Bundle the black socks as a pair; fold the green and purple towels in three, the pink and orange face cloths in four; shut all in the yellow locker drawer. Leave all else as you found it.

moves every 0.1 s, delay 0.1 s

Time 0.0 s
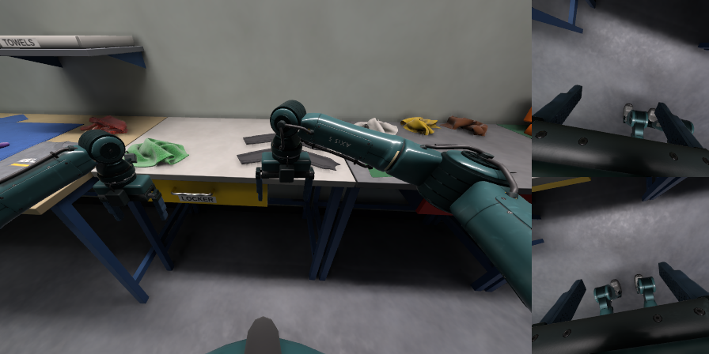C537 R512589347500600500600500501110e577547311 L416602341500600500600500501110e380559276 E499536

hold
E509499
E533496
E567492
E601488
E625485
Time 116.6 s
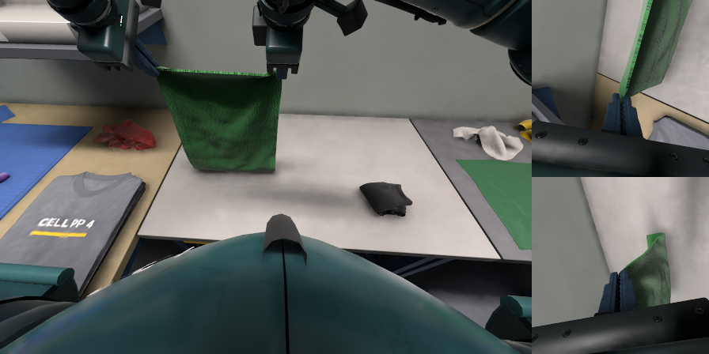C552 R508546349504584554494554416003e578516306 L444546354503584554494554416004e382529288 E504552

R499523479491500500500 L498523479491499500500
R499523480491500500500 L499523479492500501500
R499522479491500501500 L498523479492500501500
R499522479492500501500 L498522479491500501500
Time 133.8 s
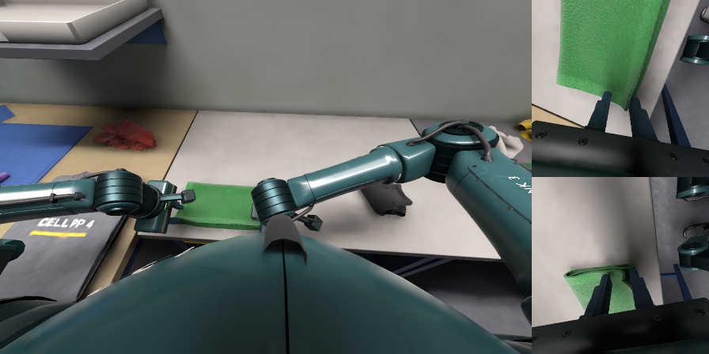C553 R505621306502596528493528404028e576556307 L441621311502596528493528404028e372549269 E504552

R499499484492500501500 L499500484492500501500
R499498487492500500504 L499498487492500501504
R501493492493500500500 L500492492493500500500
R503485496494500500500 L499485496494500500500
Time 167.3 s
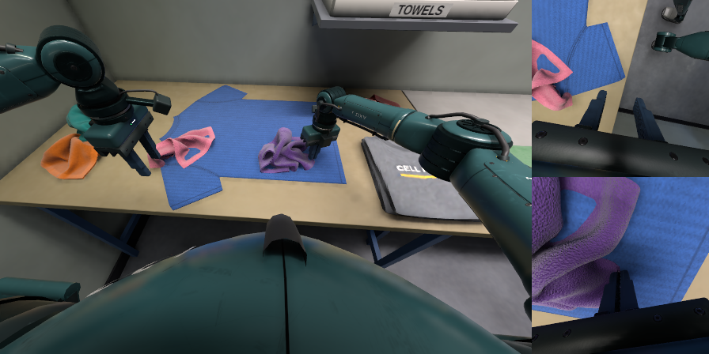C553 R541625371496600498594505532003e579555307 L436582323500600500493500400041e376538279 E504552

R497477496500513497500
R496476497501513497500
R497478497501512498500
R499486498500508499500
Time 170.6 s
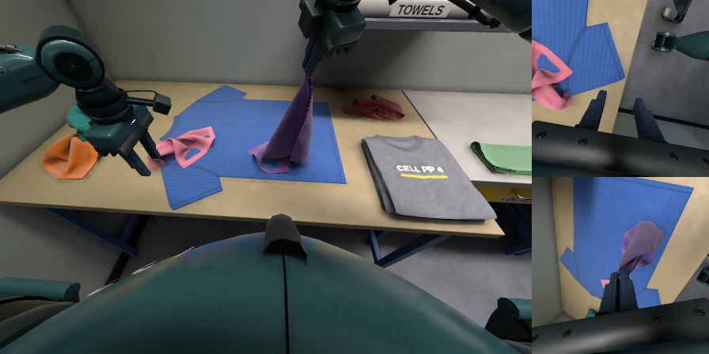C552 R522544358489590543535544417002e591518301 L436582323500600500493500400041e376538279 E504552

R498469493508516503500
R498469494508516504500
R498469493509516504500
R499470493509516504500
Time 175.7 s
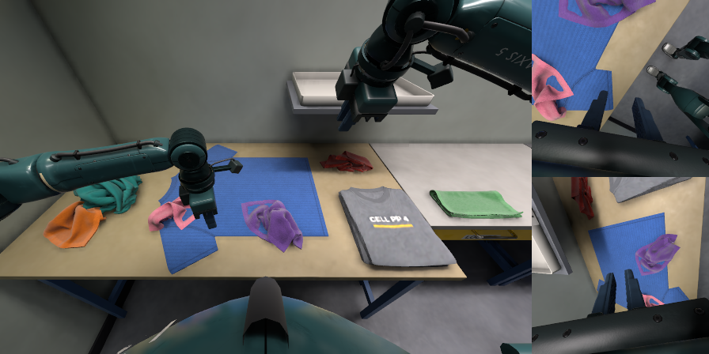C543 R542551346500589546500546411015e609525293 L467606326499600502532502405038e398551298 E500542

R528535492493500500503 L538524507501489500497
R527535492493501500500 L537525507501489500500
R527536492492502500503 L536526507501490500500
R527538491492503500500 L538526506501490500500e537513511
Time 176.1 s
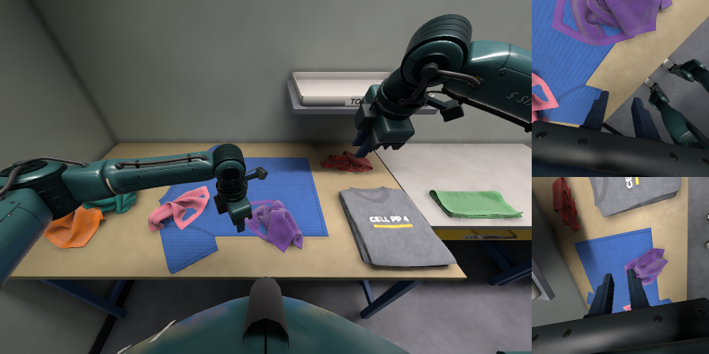C543 R554565342500593537499537407021e617533285 L483616329498600503546503411035e412557305 E500542

R527539490492504500504 L539525506501490500500
R528541489492505501500e513512481 L539525506501489501500
R527542489491505501503e512509482 L538525506501489500500
R524544489491505501500 L535527505502490500500
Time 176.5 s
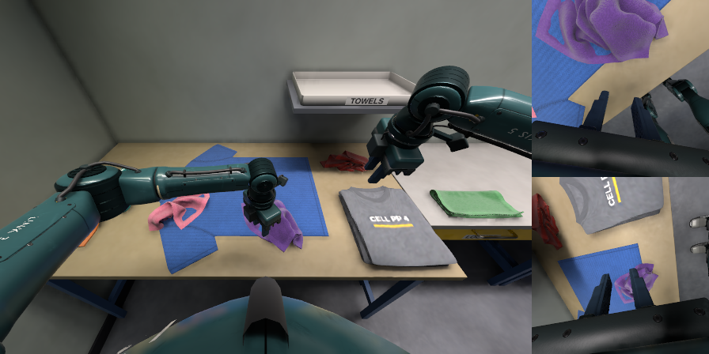C543 R565581338501597526494526404028e623539278 L499627331497600503559505419035e429563309 E500542

R520544491492505500503 L530528504502490501500
R514545493492505500500 L523530503501490501500
R508545496492504501500 L516532502501491500500
R502547498494504501500 L510536501501494500500
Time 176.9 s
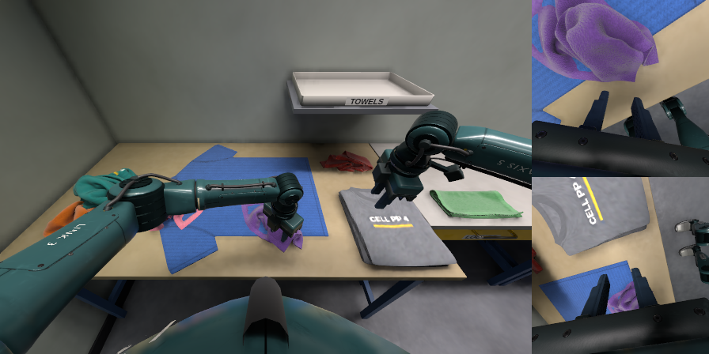C543 R574600334502599514487514402034e626544273 L512639333495600504570507429035e444570308 E500542

R500544500496504500500 L506535500501496500500
R500529499 L503523500
R500510500 L500508500500499499500
hold
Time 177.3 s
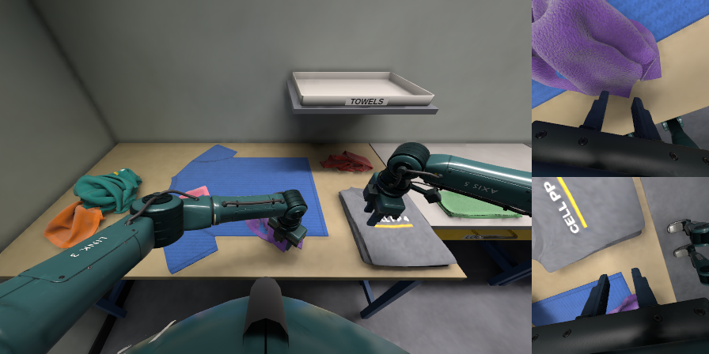C543 R575617334502600507482507402034e624549275 L515652333494600505575508434035e450576305 E500542

hold
hold
hold
R501499500 L501500501
L501499501
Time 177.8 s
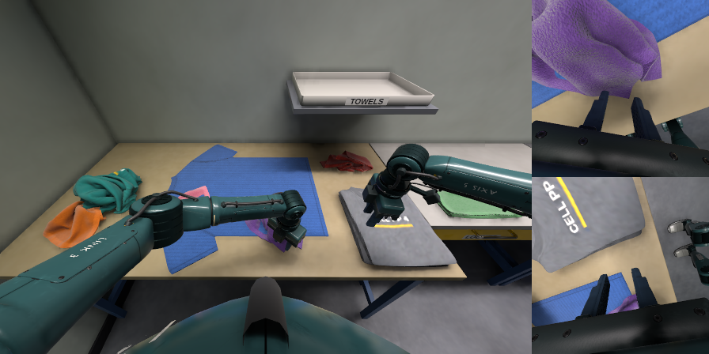C543 R575617334502600507482507402034e624549275 L515652333495600505575507434035e450576305 E500542

hold
hold
hold
L500506501
L501512501
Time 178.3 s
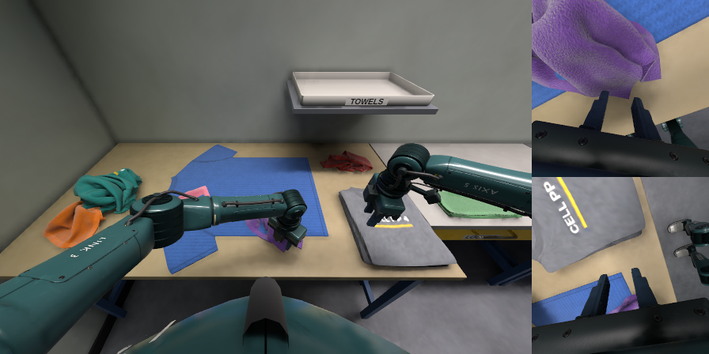C543 R575617334502600507482507402034e624549275 L515652333495600505575507434035e450576305 E500542

L502515501
L502513502
L500509502
hold
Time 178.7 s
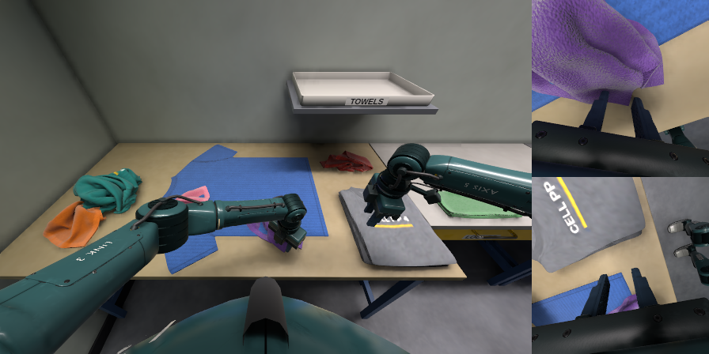C543 R575617334502600507482507402034e624549275 L515657334495600504575507434035e453578303 E500542

L500500500
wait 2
L500501500
L500502500
L500503500
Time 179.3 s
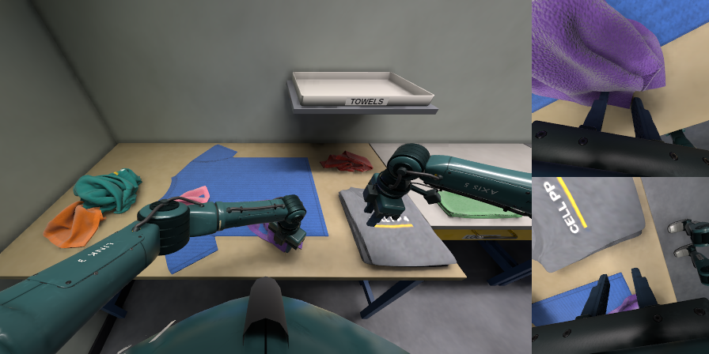C543 R575617334502600507482507402034e624549275 L515658334495600505575507434035e453579303 E500542

hold
hold
L500502500
hold
hold
L500503500
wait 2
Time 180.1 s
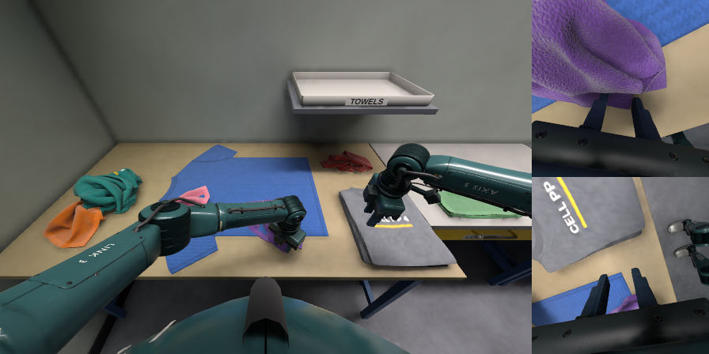C543 R575617334502600507482507402034e624549275 L515658334495600505575507434035e453579303 E500542

hold
L499502499499500500490
L499502499499500500490
L500503500499500500490
L501503499500500500490
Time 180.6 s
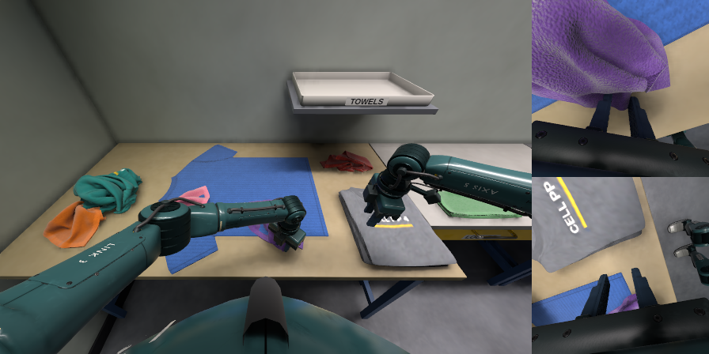C543 R575617334502600507482507402034e624549275 L515658334494600505575508434024e453579303 E500542

L501503499500500499490
L500503499499500499492
L500502499499500500493
L500503499499500500500
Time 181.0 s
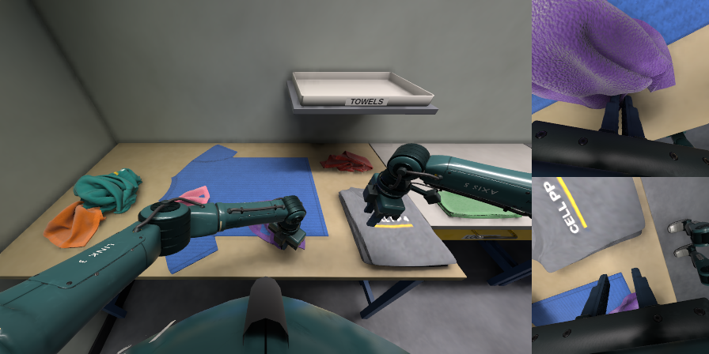C543 R575617334502600507482507402034e624549275 L515658335495600505575507434006e453579303 E500542

hold
hold
hold
hold
hold
hold
hold
hold
hold
hold
hold
hold
hold
hold
hold
L500503499
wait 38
L500499500499500499500
L500497499498500498500
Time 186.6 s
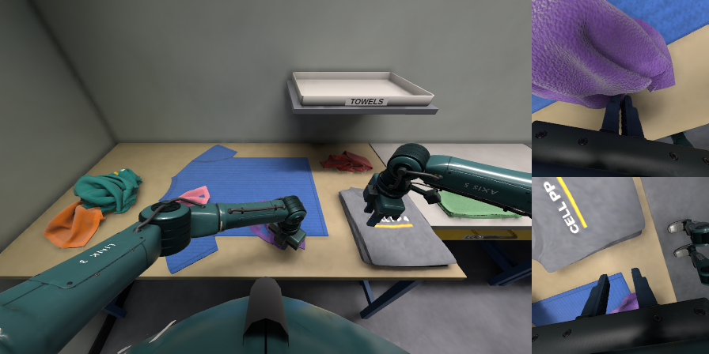C543 R575617334502600507482507402034e624549275 L515658335494600505575508434006e453579303 E500542

L500495499497500498500
L500495499498500498500
L500496500
L500498500499500499500
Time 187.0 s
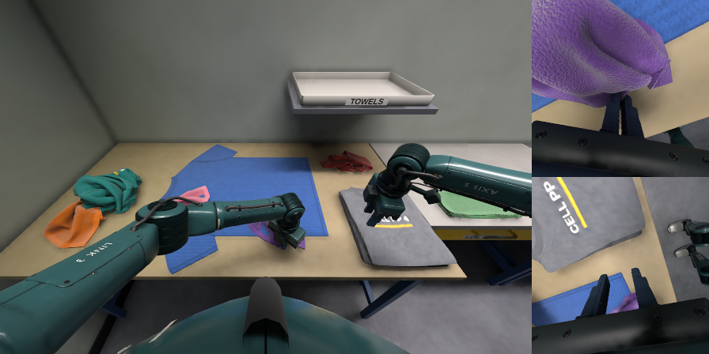C543 R575617334502600507482507402034e624549275 L515657334497600502575504434005e452579303 E500542

hold
hold
hold
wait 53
R496505500 L497489500501504501500
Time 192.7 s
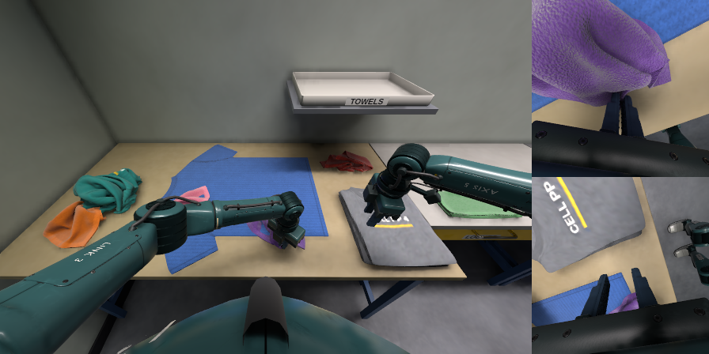C543 R575617334502600507482507402034e624549275 L515656334498600502575503434005e451579303 E500542

R491509500500500501500 L494478500501508501500
R489512500 L491473501501510501500
R489511500 L489476501501510501500
R488511500 L488477500501512501500
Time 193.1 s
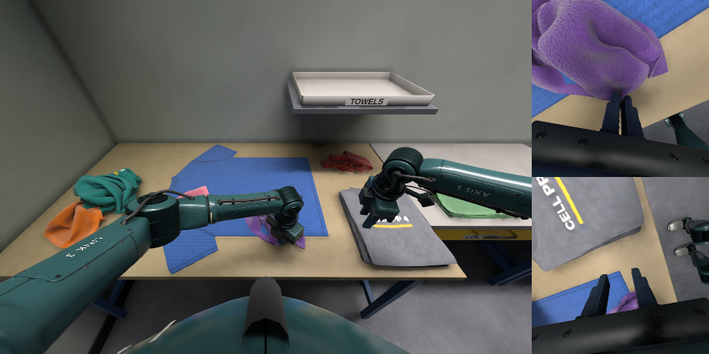C543 R572620334501600507482507402034e623551277 L513649334497600503569504428005e447576305 E500542

R488510500 L487479500501513500500
R489510500 L485480500501514500500
R488510500 L483480501501515501500
R488511500 L481482500501515501500e479485504
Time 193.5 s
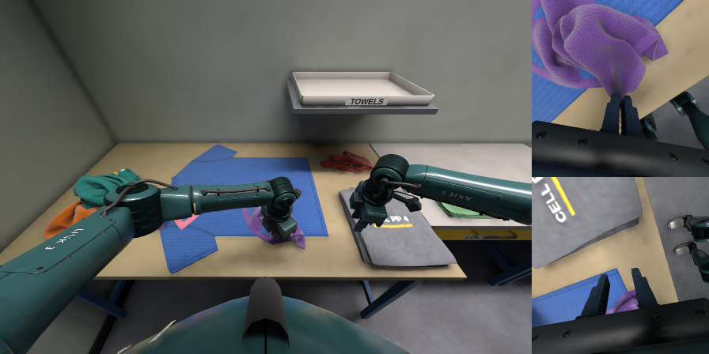C543 R567624334501600507482507402034e621553280 L508640334497600506555506416005e439571307 E500542

R487510501 L480483500501515501500
R487510501 L477484500500515501500
R486510500 L476485500500516501500
R487510500 L474486501501515500500
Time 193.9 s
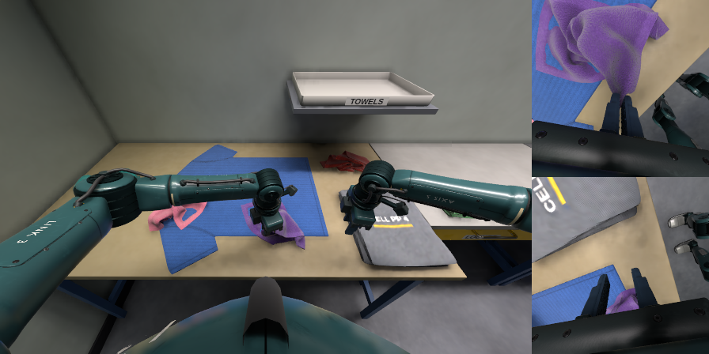C543 R562628334501600507482507402034e618555283 L499633334497600507535508407005e430565308 E500542

R488509500 L475488500501514500500
R492506500 L483493500500509501500
L493498500500504501500
hold
